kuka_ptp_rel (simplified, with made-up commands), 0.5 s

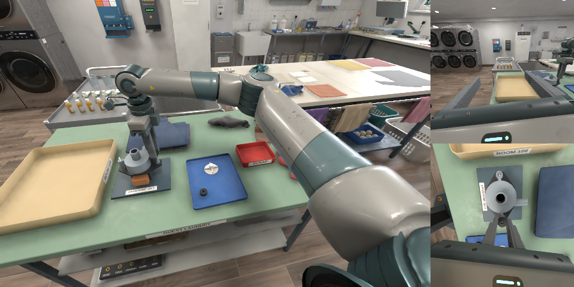R joints 92 17 -86 84 -89 95 2, 654 -37 130, 0 0 -100, 90 -43 0, 24. L joints -23 37 75 140 -87 63 -2, 393 512 303, 97 -22 -7, -21 -97 13, 128. Torso joints 689. Base. Head -25 40. Camera 131 -34 564, 69 -33 -64, -43 -90 0

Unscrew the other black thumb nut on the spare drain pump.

R: PTP_REL {A1 -0.34, A2 -0.03, A3 0.53, A4 -0.11, A5 -0.26, A6 0.39, A7 -59.69}
R: GRIP(0.0)
L: PTP_REL {A1 0.02, A2 0.04, A3 -0.09, A4 0.01, A5 -0.09, A6 -0.03, A7 0.06}
